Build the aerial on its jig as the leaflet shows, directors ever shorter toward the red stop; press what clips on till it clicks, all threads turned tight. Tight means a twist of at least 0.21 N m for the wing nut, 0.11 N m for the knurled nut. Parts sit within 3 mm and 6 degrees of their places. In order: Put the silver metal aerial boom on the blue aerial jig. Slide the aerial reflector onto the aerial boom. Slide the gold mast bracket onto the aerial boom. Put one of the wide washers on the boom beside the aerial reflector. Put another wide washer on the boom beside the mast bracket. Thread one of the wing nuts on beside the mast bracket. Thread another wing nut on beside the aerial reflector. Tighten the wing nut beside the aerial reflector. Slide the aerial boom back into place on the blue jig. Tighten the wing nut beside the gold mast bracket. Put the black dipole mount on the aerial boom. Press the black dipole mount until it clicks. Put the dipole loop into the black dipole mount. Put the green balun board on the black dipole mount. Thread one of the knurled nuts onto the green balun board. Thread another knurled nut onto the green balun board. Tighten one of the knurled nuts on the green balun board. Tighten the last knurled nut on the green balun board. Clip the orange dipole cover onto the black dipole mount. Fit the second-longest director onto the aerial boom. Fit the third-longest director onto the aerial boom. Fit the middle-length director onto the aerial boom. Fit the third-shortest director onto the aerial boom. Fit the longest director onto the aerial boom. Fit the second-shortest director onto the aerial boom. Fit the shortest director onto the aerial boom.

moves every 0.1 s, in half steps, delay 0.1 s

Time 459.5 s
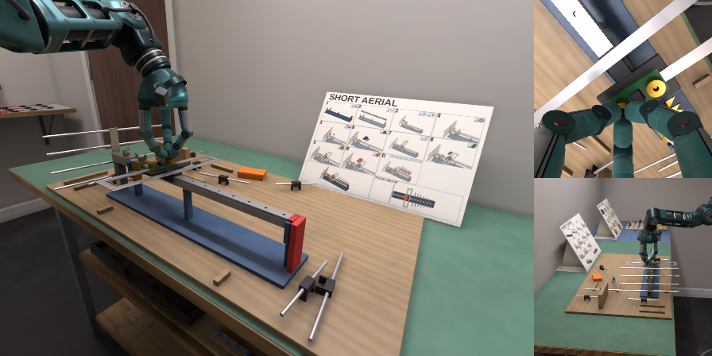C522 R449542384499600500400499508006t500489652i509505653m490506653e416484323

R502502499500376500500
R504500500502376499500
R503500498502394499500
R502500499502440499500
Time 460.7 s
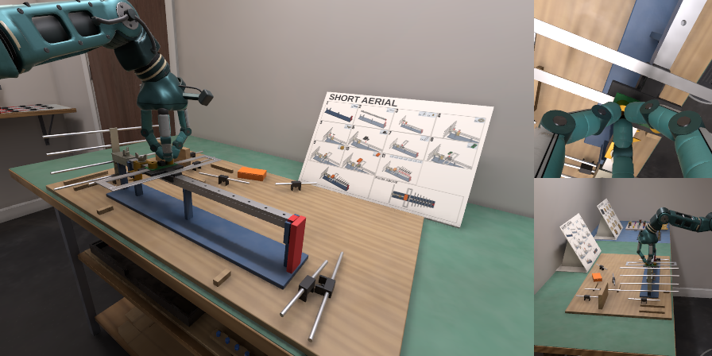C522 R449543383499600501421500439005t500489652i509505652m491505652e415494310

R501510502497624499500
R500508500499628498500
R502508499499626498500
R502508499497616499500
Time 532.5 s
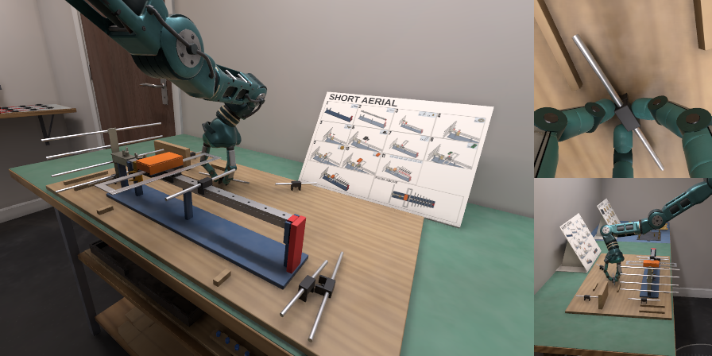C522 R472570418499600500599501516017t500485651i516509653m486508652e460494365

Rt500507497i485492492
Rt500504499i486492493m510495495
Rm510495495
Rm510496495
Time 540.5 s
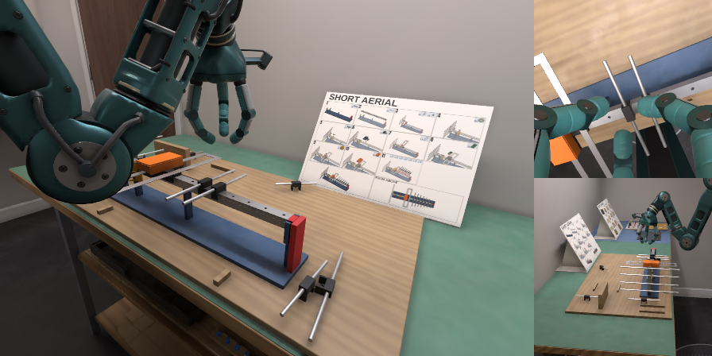C522 R480526370504599512509512401031t500477652i521512651m480512652e449525320

R429484606497464499500t500499501i500500501m499500501
R413500599493460500500
R401506590490460499500
R395508582490460499500
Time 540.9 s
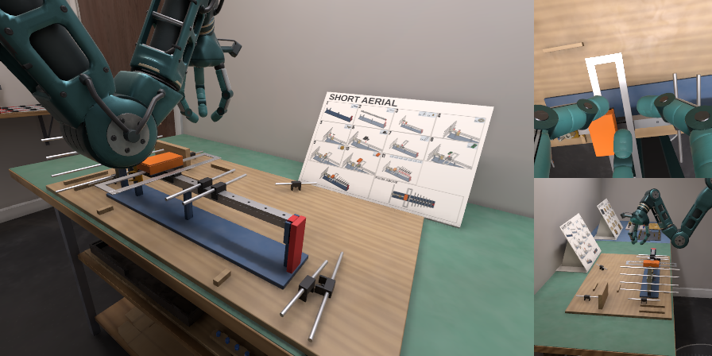C522 R462523393502600508537507407032t500476653i521512652m479512653e448520338

R390508573489460497500
R385508565489460497500
R378506555489462497500
R375506545491462496500
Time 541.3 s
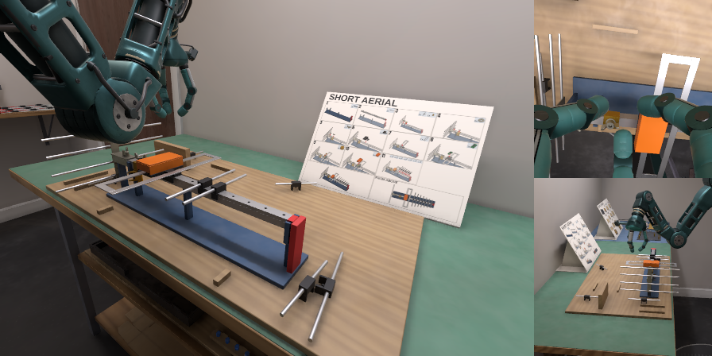C522 R441524405502600501559500419032t500476653i521512652m479512653e440516347

R372506537491462496500
R371506531493464497500
R376518523496468498500
R387536519496472498500
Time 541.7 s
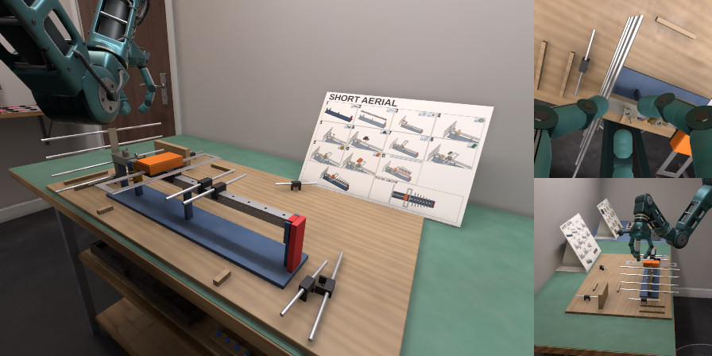C522 R415525412506600496578492437032t500476653i521512652m479512653e428512355

R425566512499482498500
R467592504501492502500
R496600500
R504590500501500502500
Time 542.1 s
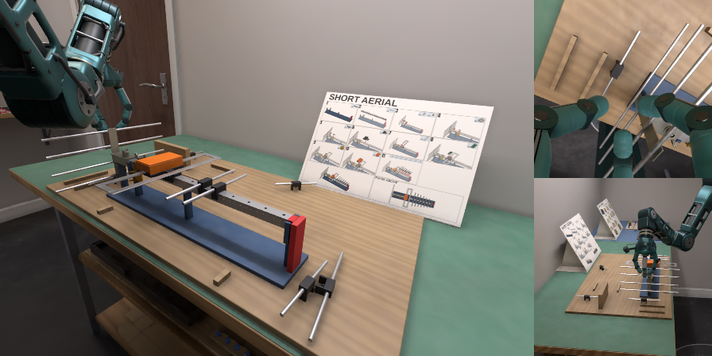C522 R401543414508600495584491447032t500476653i521512652m479512653e420515350

R504582500
R502578499
R500570500
R500560500
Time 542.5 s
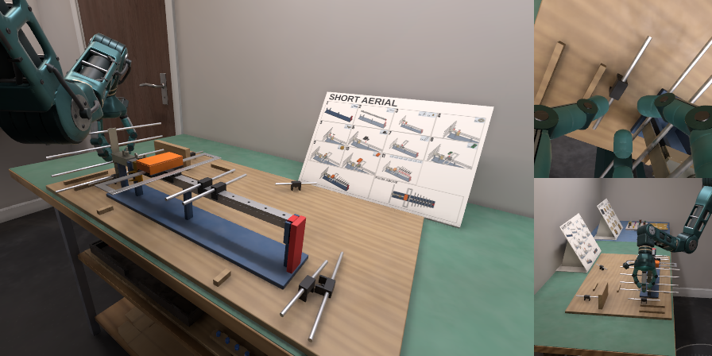C522 R401559414508600495584491447032t500476653i521512652m479512653e421519345

R502538499
hold
R500500500
hold
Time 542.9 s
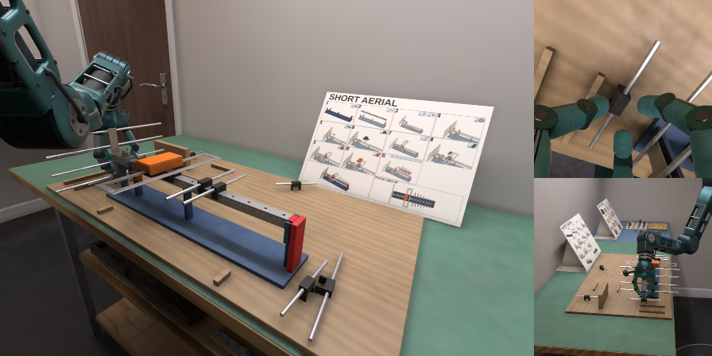C522 R402564414507600495584491447032t500476653i521512652m479512653e421519344

hold
hold
R502510499500498500500
R503520498500496500500
R503524498500496500500
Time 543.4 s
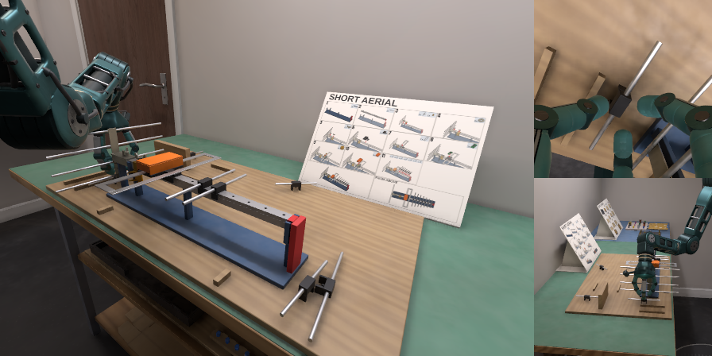C522 R402566414507600495585491448032t500476653i521512652m479512653e421520343

R503522498
R502518499
R500512500
R500506500
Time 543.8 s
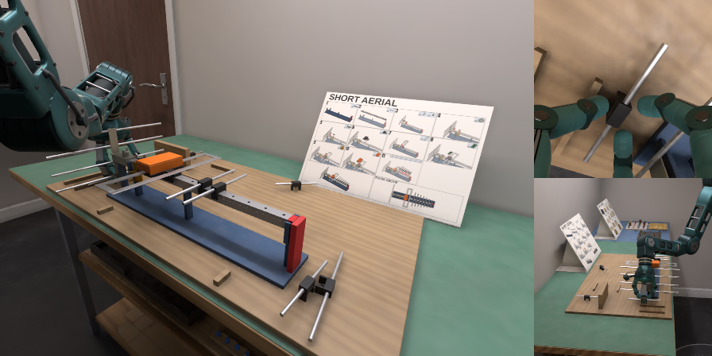C522 R402569413508600495585491448032t500476653i521512652m479512653e422520342

hold
hold
Rt500503500i498499500m503498500
Rt500505500i496498500m505497500
Rt500505500i496498500
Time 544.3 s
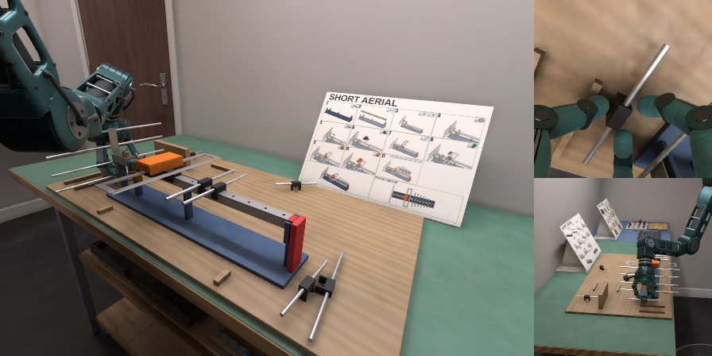C522 R402570413508600496585491448031t500477653i521512652m480512653e422520342

Rt500505500i496498500m505497500
Rt500505500i496498500m505497500
Rt500501500i496497500m501500500
Rt500504498i496498498m504498497
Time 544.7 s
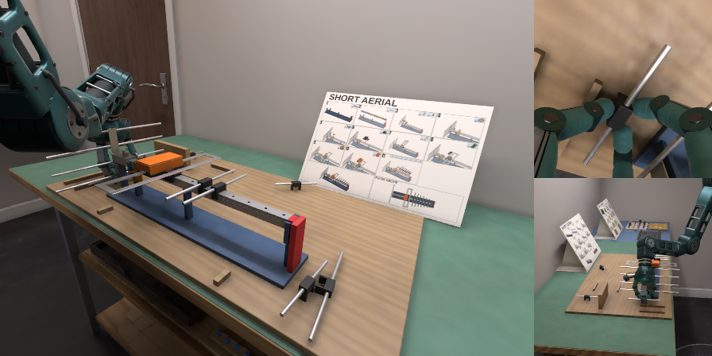C522 R402570414507600496585491448021t500482653i517510653m485509653e422520342

Rt500508496i492495495m509495495
Rt500512494i488493493m513492493
Rt500510495i491495495m509495495
Rt500508496i495496497m503498498
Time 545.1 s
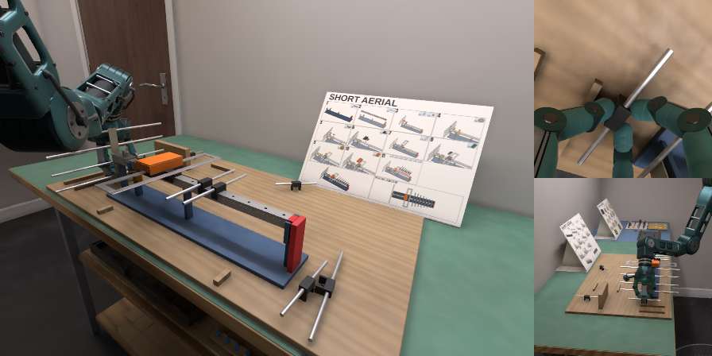C522 R402570414508600496585491448015t500482653i514508651m490506651e422520342

Rm501499500
Rt500510496i496496498m501498500
Ri496496498m502498500
Ri496496498m502497499
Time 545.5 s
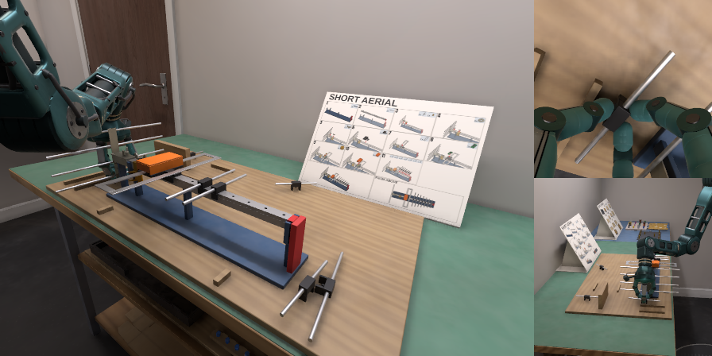C522 R402570413508600496585491448015t500481653i514508651m489506651e422520342

R500498500i496495498m502497499
R499488503i496495497m501497498
R500480504t500510495i496494497m501497498
R501482516i496494498m501497499
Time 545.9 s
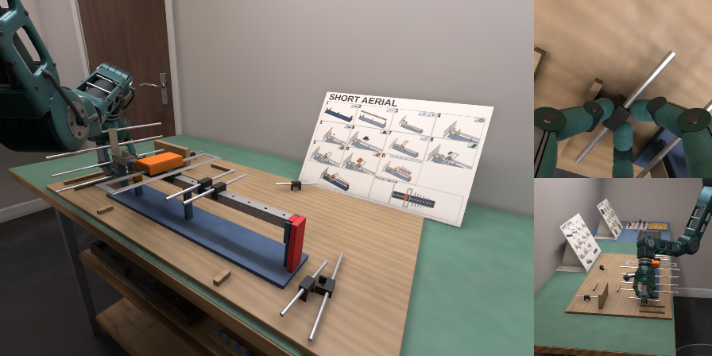C522 R402568414507600496585491448015t500481653i514508651m489506651e422520343

R502494522i497494498m501497499
R500498519i497494498m501497500
R501500509i497494497m501497499
Rt500511495i497493497m500497499
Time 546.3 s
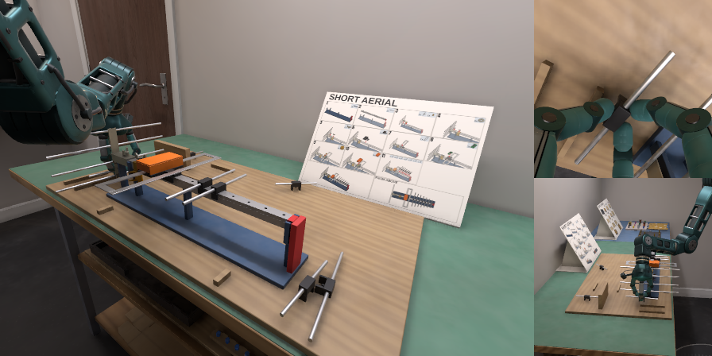C522 R402567417508600495585491448016t500482653i514508651m489507651e421518346

Ri497493497m500497499
Ri497493498m500497500
R499492498i497493498m500497500e499492498
R500476500i497493498m500496500e499476498
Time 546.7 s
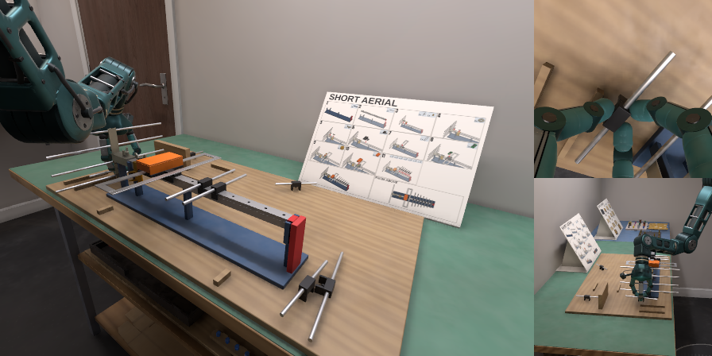C522 R402567417508600496585491448016t500482653i514508651m488507651e422518346

R500460500i497493497m500496499e500462500
R500448500i497493497m500496499e501456502
R500446500i497493497m500496499e501456502
R500452500i497493497m500496499e500458500
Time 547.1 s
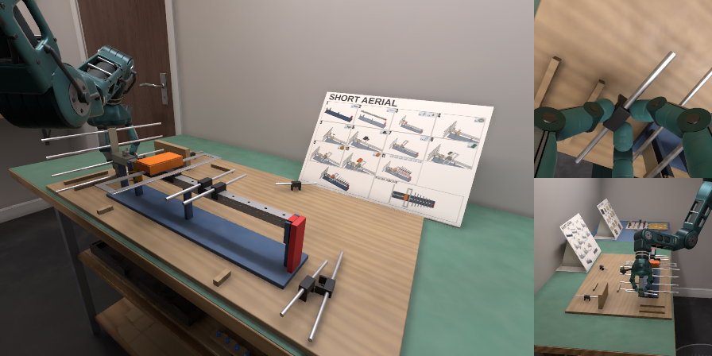C522 R402559417507600496585491448016t500482653i514508651m489507651e421511346

R500458500i497493498m500496499e500458500
R500460500i497494498m500496499e500458500
R500460500i497494498m500496499e500458500
R500462500i497493497m500496499e500458500
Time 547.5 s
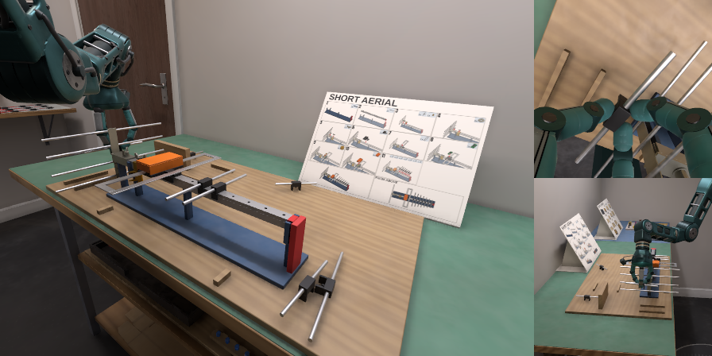C522 R402548417508600496585491448016t500482653i514508651m489507651e421500346

R500474500i497493497m500496499e501462497
Ri497493498m500496500e501478497
Ri497494498m500496499
Ri497494498m500496499
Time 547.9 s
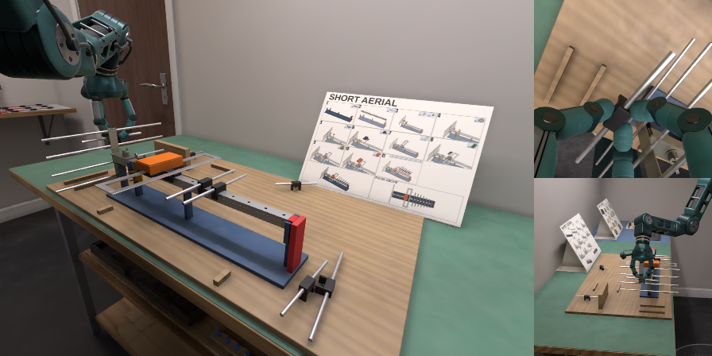C522 R402544417508600496585491448016t500482653i514508651m489507651e421495346

R500498500i497493497m500496499
Ri497493497m500496499
R502488499i497493498m500496500
R508458497500496500500i497494498m500496499
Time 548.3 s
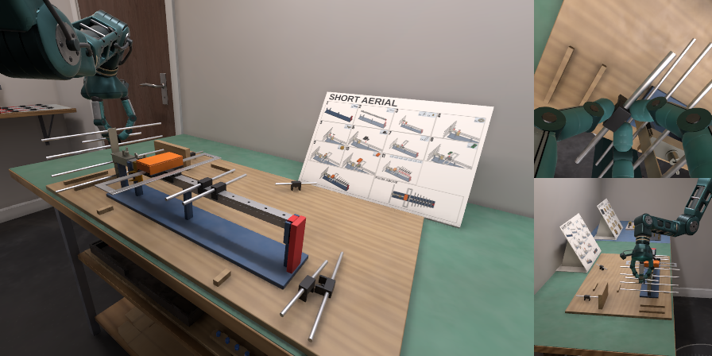C522 R402544417508600496585491448016t500482653i514508651m489507651e421495346

R518426498501488502500i497494498m500496499
R535404495499476503500i497493497m500496499
R554410492499462503500t500512495i495492497m501495499
R577444487499446503500t500513494i494491496m502494498
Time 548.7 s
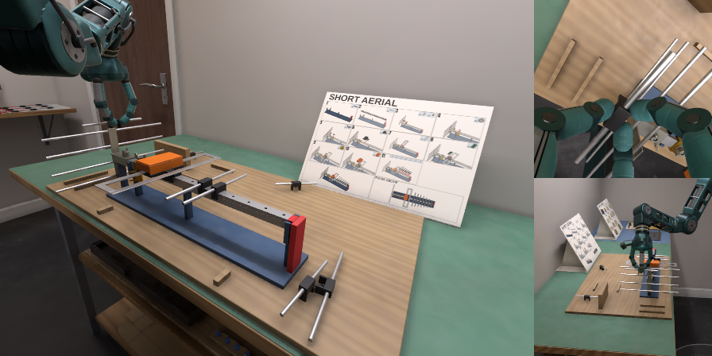C522 R407529417507600497591493459016t500482653i514508651m489507651e425493350

R592478492505436504500i494491496m502494498
R596492522522438505500i494491496m502494498
R595492549539444502500i495491496m501495498
R596490560547450492500t500510496i498494498m499496500
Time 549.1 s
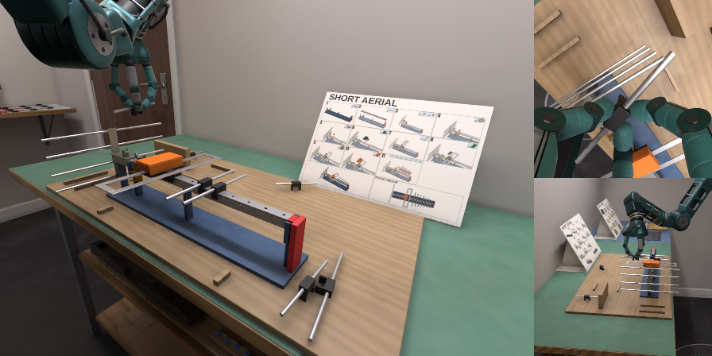C522 R425523419503599511600497500015t500482653i514508651m489506651e435491353

R595488558548454482500i497494498m499497500
R596488551545456470500i497494498m500496500
R593490539541458460500t500512494i496493497m501495499
R590490527534458453500t500513494i495492496m502494498
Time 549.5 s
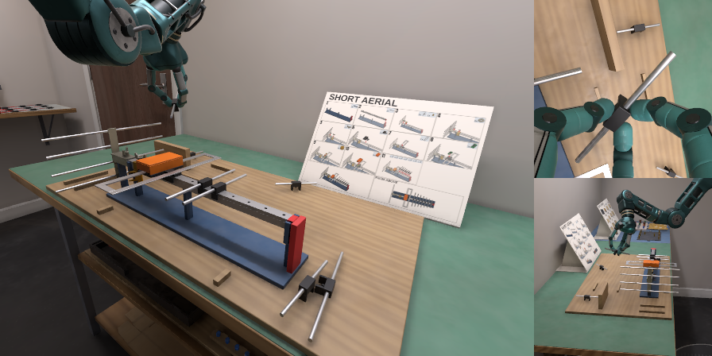C522 R445521432507590544593478529016t500482653i514508651m488507652e441490352

R586490517527458448500i494491495m503494497
R582488507519458443500i494491496m503494498
R577488499512458443500i494491496m502494498
R572490491503458441500i495491496m502494498
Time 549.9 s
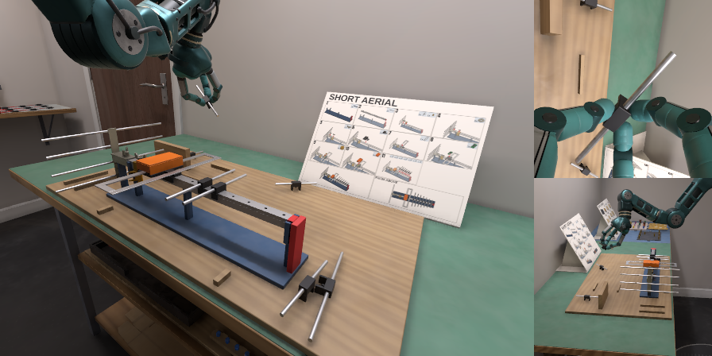C522 R464518436521574564566441547015t500482653i514508651m489506651e443492350

R568492481496458441500i495491496m501494498
R563492472490458443500i495490496m501494498
R560492465482458445500i495490496m501494498
R557494455474458448500i495491496m501494498
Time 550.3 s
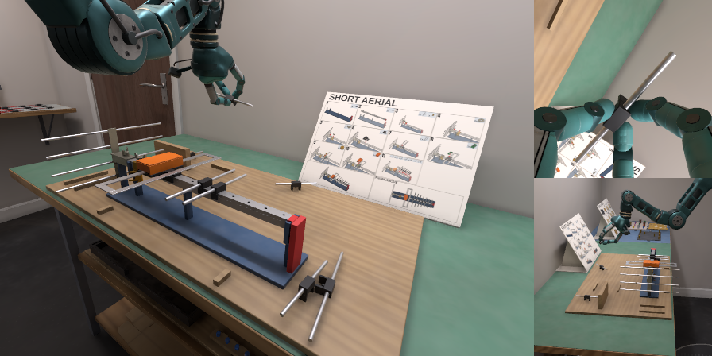C522 R476516433528566569527425561015t500482653i514508651m489506651e444493347

R554496447468460449500i495491496m501494498
R550498436463462452500i495491496m501494499
R543500426456462457500i495491496m501494499
R538500413451464462500i495491496m501494498
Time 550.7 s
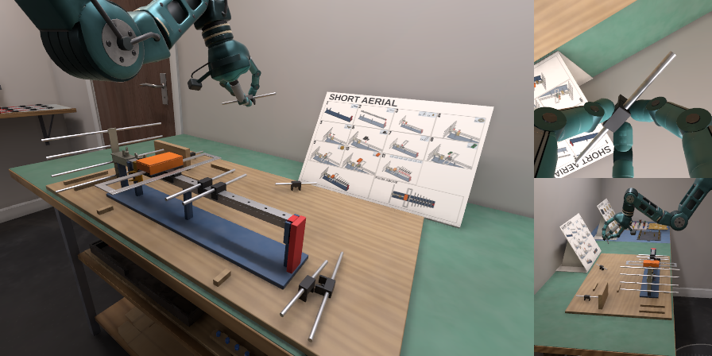C522 R490516420533570563476442578015t500482653i514508651m489507651e443496343

R532500400447466467500i495491496m501494498
R521504386445466476500i495491496m501494498
R507508375446466484500i495491496m501494498
R491512372451466493500i495491496m501494498
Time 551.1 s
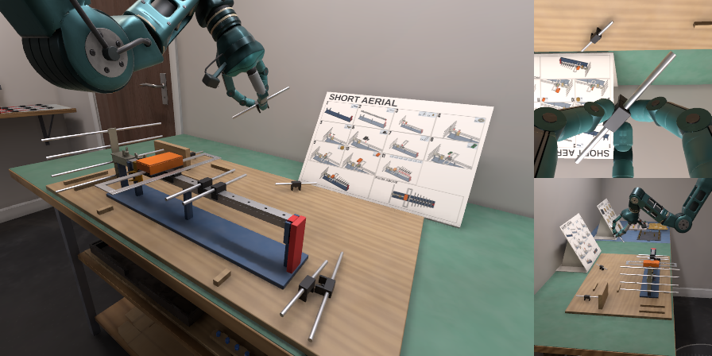C522 R495516401536581546449476582015t500482653i514508651m489507651e442499337

R477516373455468500500i495491496m501494499
R465522376460468508500i495491496m501494499
R456528381466466514500i495491496m501494498
R454534385472462515500i495491496m501494498
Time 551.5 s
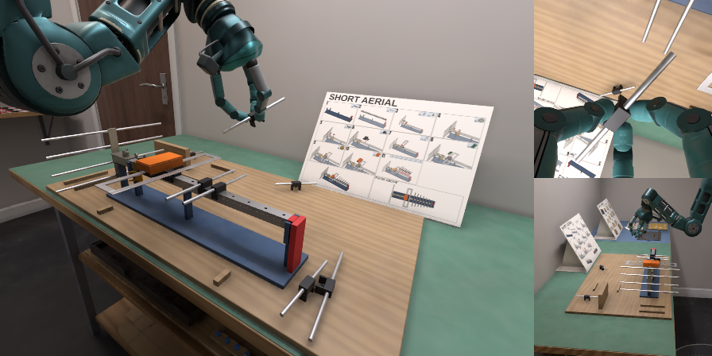C522 R492520374528593525430502571015t500482653i514508651m489507651e438504324

R460546398477460512500i495491496m501494498
R480574430483466503500i495491496m501494498
R495594465492476498500i495491496m501494498
R500588488498488497500t500512495i496492497m500495499
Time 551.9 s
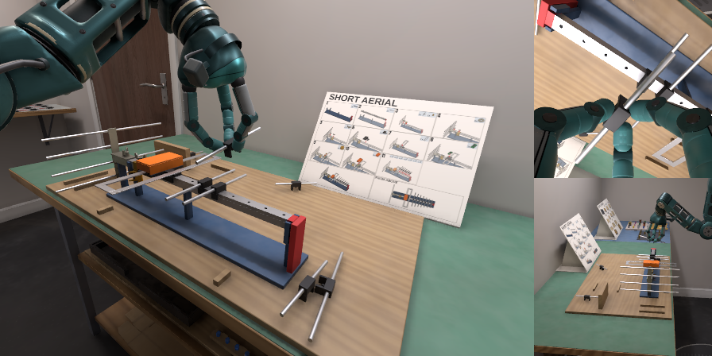C522 R485530353516598515413506549015t500482653i514508651m489507651e428507305

R501564497t500513494i495491496m502494499
R500532500500498500500i495491496m502494499
R500510500t500512494i495491497m501494499
Rt500509496i498494498m500496499
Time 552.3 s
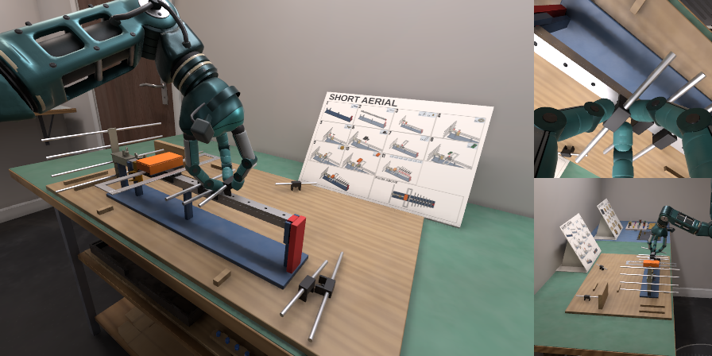C522 R485544351516598515410508544015t500482653i514508651m489507651e423507298

Ri498494498m500496499
R500500500502500499500i497494498m500496499
R500502500505498497500t500511495i497494498m500496499
R501504497508498497500i497494498m500496499
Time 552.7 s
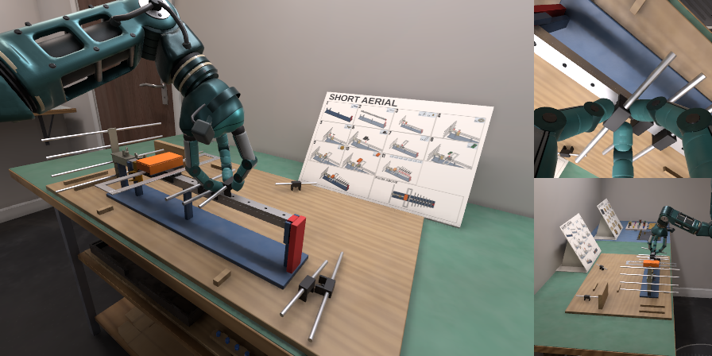C522 R485544351516597516410508544016t500482653i514508651m488507651e423506297

R501510497506498499500i497493497m500496499
R500514500t500510495i497493497m500496499
R503510505i497493497m500496499
R504504507i497494498m500496499
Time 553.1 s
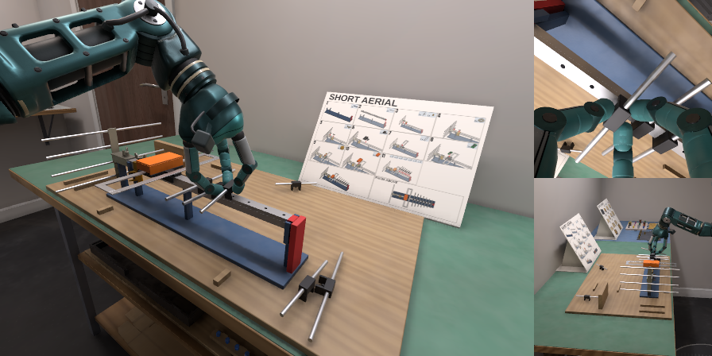C522 R485546351517597519410507543016t500482653i514508651m488507651e421506296

R504500507497500502500i497494498m500496499
R504502507492500505500i497494498m500496499
R505504508483500511500t500511495i496493497m501495498
R505506508476500515500t500512495i495492497m502494498
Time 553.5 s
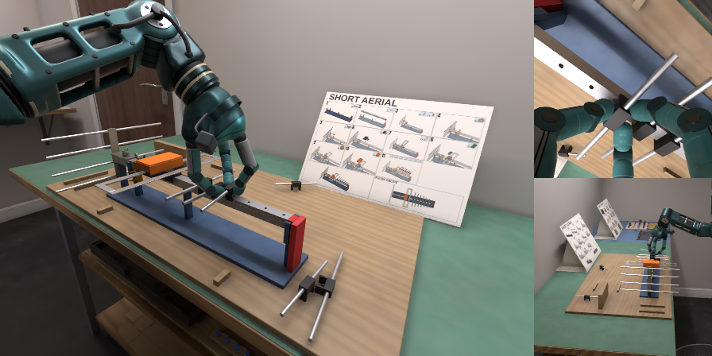C522 R485546352515597516410507543016t500482652i514508651m488507651e423506298

R504506507477500517500t500513494i494491496m503493497
R503508505482500513500i494491496m503493498
Rt500512494i495491496m502494498
Rt500510496i497493498m500496500
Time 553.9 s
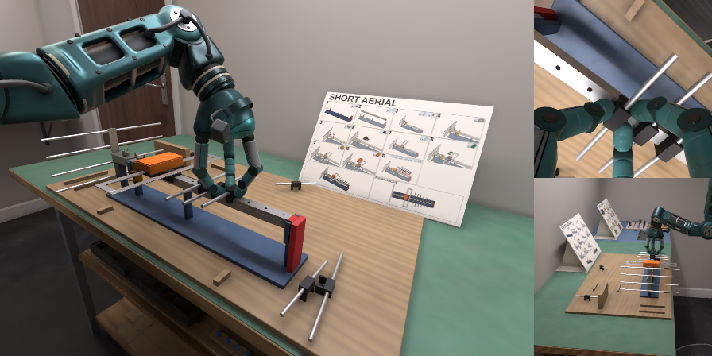C522 R486548353505600501409504542015t500482652i514508651m489507651e429507307

Ri497493498m500496499
R500500500t500509496i497494498m500496499
Rt500507497i498496498m500497499
Rt500502499i499499499m500499500
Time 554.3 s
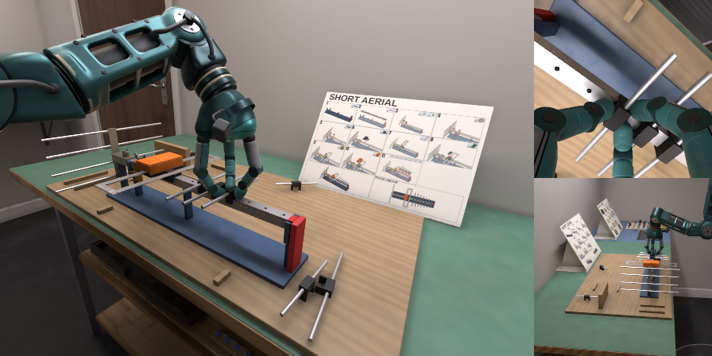C522 R486548353505600500409504542016t500482653i514508651m488507651e430507308

Rt500499500i501500500m499500500
Rt500499500i501501500m499501500
Rt500498500i502501500m498501500
Rt500498500i502501500m497502500
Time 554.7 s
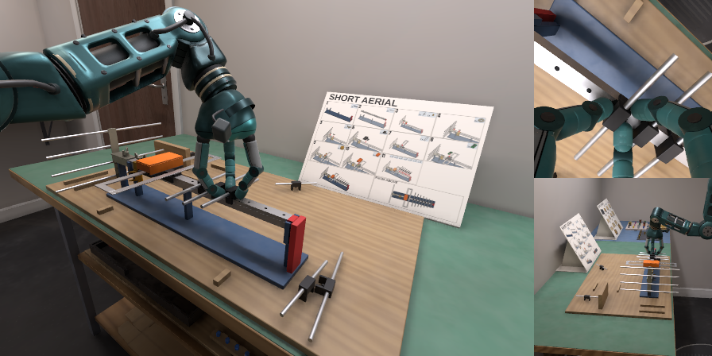C522 R486548353505600500409504542019t500480653i516509651m487507651e430507308

Rt500497500i502501500
Ri501500500
Rt500498500
hold
R500496500
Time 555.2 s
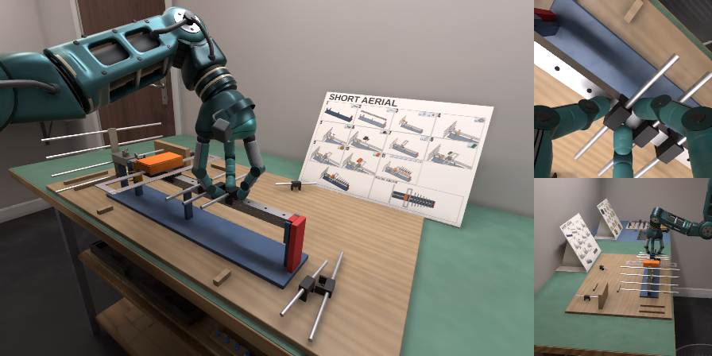C522 R486548353505600500409504542024t500477653i517510651m485509651e430507308

R500482500499500506500
R503472501499500510500t500505500i499499501m501499501
R507478500t500506500i498499501m502499501
R509492499t500506500i497498501m503498501
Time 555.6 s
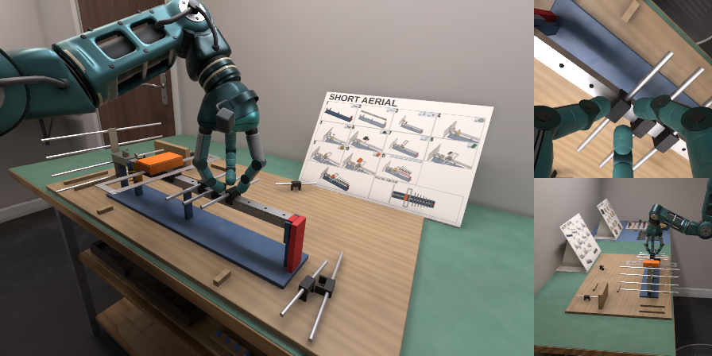C522 R486544353500600500409500542021t500481653i517510652m485508652e432506310

Rt500506500i496498500m504498500
Rt500506500i495497500m505497500
R500508500t500506500i495497500m505497500
R500514500t500506500i495497500m505497500
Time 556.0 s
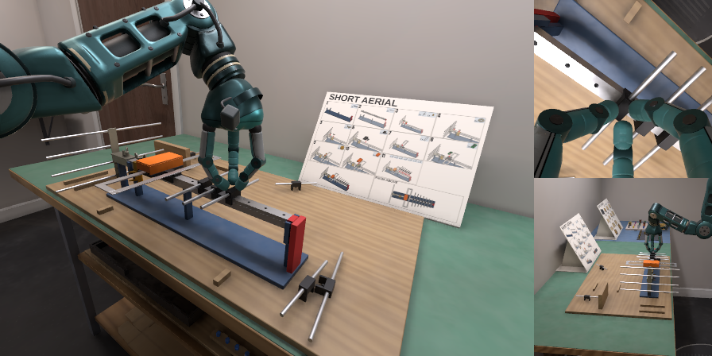C522 R487544353500600500409500542010t500487653i512507653m489506653e432506310

R500518500t500506500i495497500m505497500
R499524498t500506500m505497500
Ri496498500
R499518498t500496499i501501500m497502500
